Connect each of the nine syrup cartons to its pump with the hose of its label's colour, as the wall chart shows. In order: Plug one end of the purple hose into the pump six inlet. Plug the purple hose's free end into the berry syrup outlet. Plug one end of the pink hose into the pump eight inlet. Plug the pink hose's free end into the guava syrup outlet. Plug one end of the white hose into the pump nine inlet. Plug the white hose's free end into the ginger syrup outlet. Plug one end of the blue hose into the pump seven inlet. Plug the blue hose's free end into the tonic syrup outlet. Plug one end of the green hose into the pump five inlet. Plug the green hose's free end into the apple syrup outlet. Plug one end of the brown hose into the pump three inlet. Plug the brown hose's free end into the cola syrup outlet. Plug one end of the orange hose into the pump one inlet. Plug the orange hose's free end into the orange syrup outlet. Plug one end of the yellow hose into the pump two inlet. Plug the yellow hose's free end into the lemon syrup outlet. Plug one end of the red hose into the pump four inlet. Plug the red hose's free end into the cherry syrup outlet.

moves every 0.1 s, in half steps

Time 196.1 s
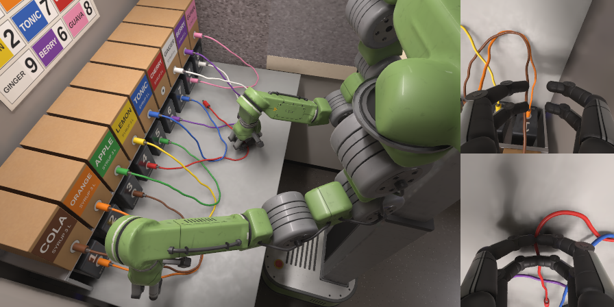C556 R507713407490598517414500449000t518491631i518506631m482504631r482495630e586674408 L450680287485599502492501400024t519521631i518480631m482480630r482520631e528646305

R519504471i500475481m500476481r500523482
R507502491498498498500t500514491i500480486m500481486r500518487
Rt500510493i500484490m500485490r500514491
hold
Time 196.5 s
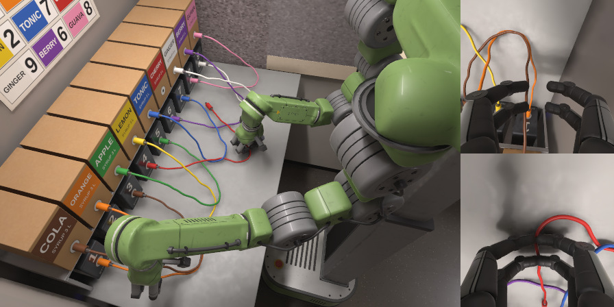C556 R509714403490598516415500448000t518491631i518507631m482504631r482495630e588674409 L449680288485599502492501400024t519521631i518480631m482480630r482520631e528646305

Rm500485490
Rt500508494i500488492m500489492r500510493
R504498500t500499497i500500496m500501497r500499497
Rt500491500i500511499m500512500r500488500
R502498500t500489501i500513500m500515500r500486501
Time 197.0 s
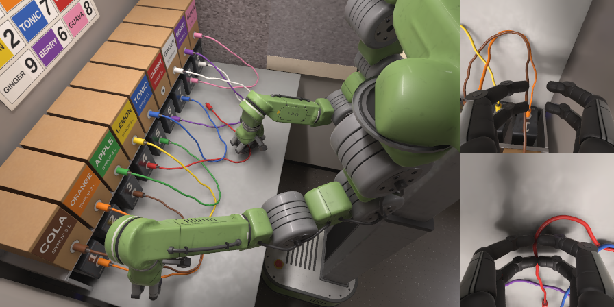C556 R509714403490598516415500448004t518489630i518509630m482507630r482492629e588674409 L450680287485599502492501400024t519521631i518480631m482480630r482520631e528646305

Rt500489501i500514501
Rt500496500i500507501
hold
hold
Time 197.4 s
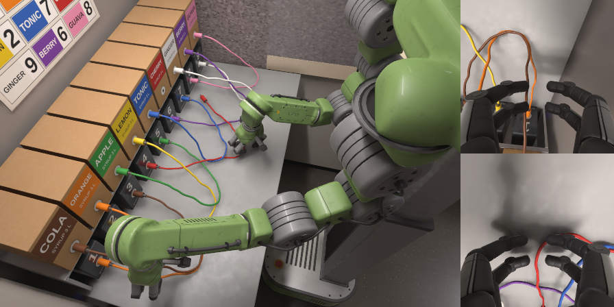C556 R509713403490598516415500447025t518480631i518521631m482520631r482480631e588674409 L450680287485599502492501400024t519521631i518480631m482480630r482520631e528646305

Ri500499500
R500488504 L508500513500502500500
R501462510 L520502544500510496500t500496498i500505498m500505498r500494498
R499442524500496498500 L531506573501516492500t500499500i500501500m500501500r500499500
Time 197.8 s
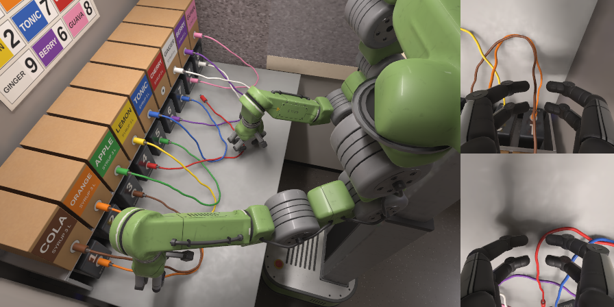C556 R509708404490598516415500447024t518480631i518520631m482520631r482480631e587673409 L452681294487599502487501401021t519519630i518482630m482482630r482518630e530646307

R497440553497492492500 L539508590501520490500t500497498i500504498m500504498r500496498
R491446576497490488500 L542508598501522492500t500493497i500511495m500511495r500489495
R487454588494490483500 L543508599501522494500t499500500i500501500m500501500r500499500
R483462591494490481500 L542510598501522494500t500501502i500497502m500498502r500502502
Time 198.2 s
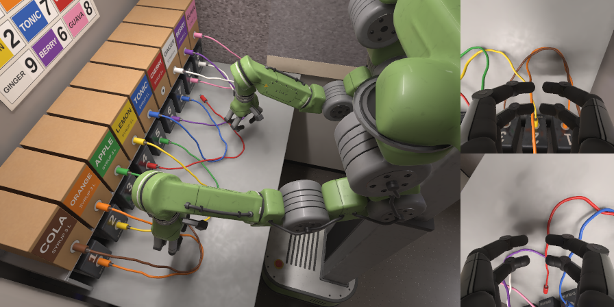C556 R507697420499599511420506441024t518480631i518520631m482520631r482480631e580665408 L461683314493600504472502404011t518515629i518488628m482488628r482512628e537647312

R479466591492488483500 L540512598501522490500
R479466591491488489500 L540510596499522488500t500501501i500496502
R481466593491488495500 L542510598500522496500
R485466593494488499500 L544510597503522508500r500501500
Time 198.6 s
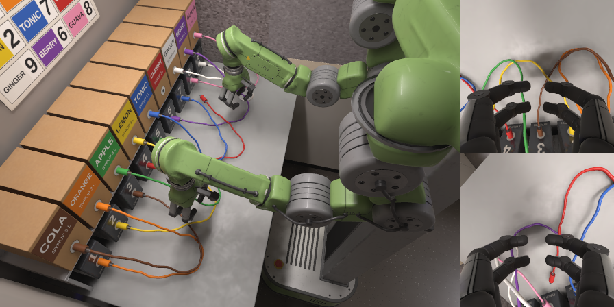C556 R503690440506600504426507433024t518480631i518520631m482520631r482480631e569654413 L470686335497600503457502410019t518517631i518483631m482483630r482517631e542647316

R494464594494488501500 L546510597506522515500
R499462593496488502500 L546508595508522517500
R501464589499488506500 L546510595508522513500
R504468580503490512500 L542510596507522509500
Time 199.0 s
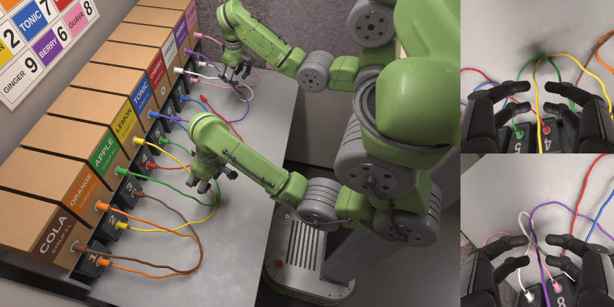C556 R502684458504600500431503428024t518480631i518520631m482520631r482480631e563646421 L478687354488599508444499417019t518518631i518483631m482483630r482517631e550654317

R504476562508492519500 L540510596505522505500
R505484538513494521500 L540510596504522501500
R504492516 L542510596502522500500
L542510596502522500500
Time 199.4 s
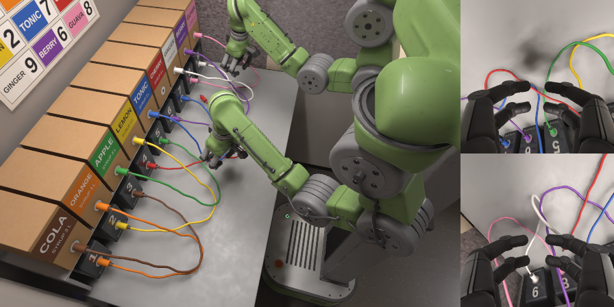C556 R503680468492600506434500425024t518480631i518520631m482520631r482480631e564650423 L488690378487599511430499429019t518518631i518483631m482483630r482517631e549657321

L542508596504522501500
L540510596504522500500e488500536
L540514594502522500500
L540522592502522500500
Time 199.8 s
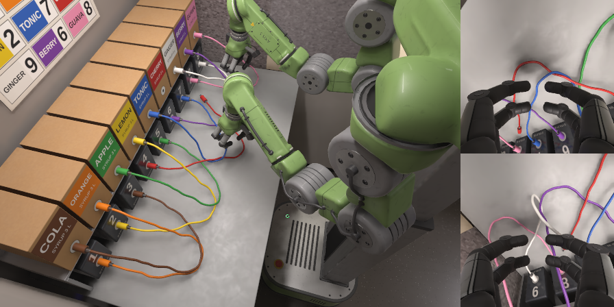C556 R502680468492600506434500425024t518480631i518520631m482520631r482480631e564650423 L497693398489598514419499441019t518518631i518482631m482483630r482517631e546657329

L539532588504522500500
L533538572504520501500
L524538549504516501500
L514530529504510500500
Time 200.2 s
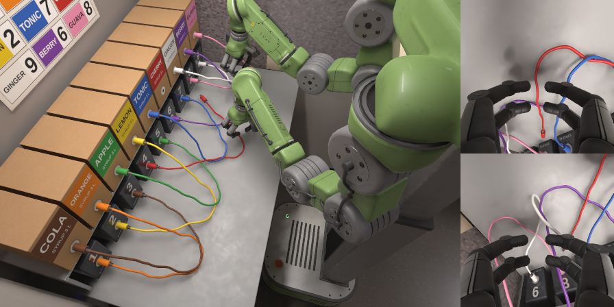C556 R503680468492600506434500425024t518480631i518520631m482520631r482480631e564650423 L504701413491598516412499453019t518518631i518482631m482483630r482517631e545660337

L503518512502504500500
L498508502
hold
hold
L500500498
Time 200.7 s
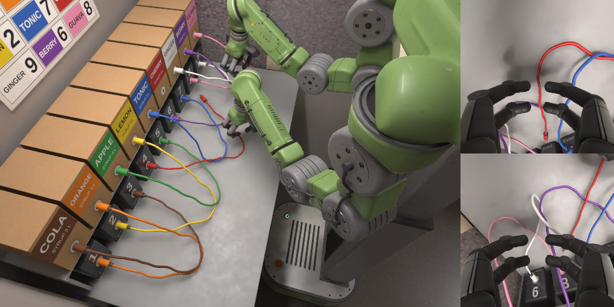C556 R503680468492600506434500425024t518480631i518520631m482520631r482480631e564650423 L504703414491598516411500454019t518518631i518482631m482483630r482517631e545660337

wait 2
L502498498
R501496496 L501498496
R501496494
L501498496
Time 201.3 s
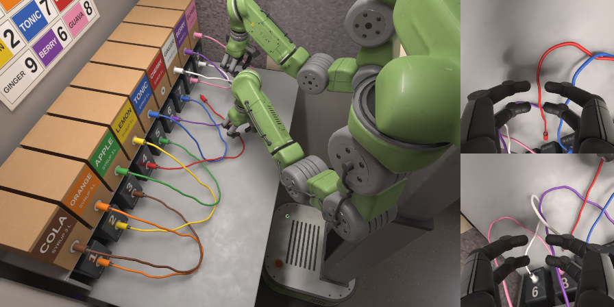C556 R503680467492600506434500425024t518480631i518520631m482520631r482480631e564650423 L504703414491598517411500454019t518518631i518482631m482483630r482517631e545660337

hold
hold
L495526507
L490550513
L493554511
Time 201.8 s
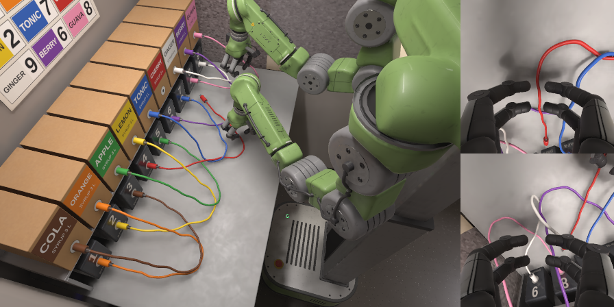C556 R503680467492600506434500425024t518480631i518520631m482520631r482480631e564650423 L503709415491598516411500454019t518518631i518482631m482483630r482517631e544662338

L497544504t500497500i500503500m500502500r500497500
L500526500t500495500i500505500m500505500r500495500
L502510498t500495500
Lt500496500i500505500m500505500r500495500
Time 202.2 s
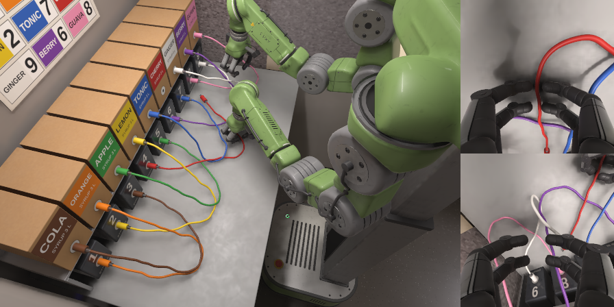C556 R503680467492600506434500425024t518480631i518520631m482520631r482480631e564650423 L502715416491598516411500454011t518513631i518486631m482486630r482514631e544663338

Lt500497500i500505500m500505500r500495500
Lt500497500i500505500m500505500r500495500
Lt500497500i500505500m500505500r500495500
Lt500496500i500505500m500505500r500495500
